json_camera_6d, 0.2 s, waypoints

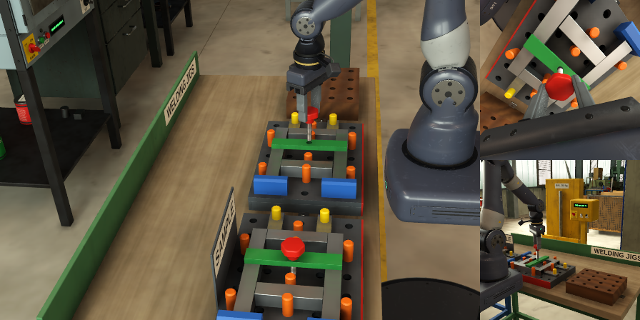R 161 -110 1414, 7 84 54, -65 45 -62, 40. Base. Camera 842, -6 -84 -54
{"arm": {"position": [0.161, -0.110, 1.414], "rotation": [0.761, 0.310, -0.570, -0.646, 0.449, -0.617], "gripper": 0.040}, "base": [0.000, 0.000, 0.000]}

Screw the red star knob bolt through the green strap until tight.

{"arm": {"position": [0.161, -0.108, 1.415], "rotation": [0.750, 0.313, -0.583, -0.658, 0.442, -0.609], "gripper": 0.031}, "base": [0.000, 0.000, 0.000]}
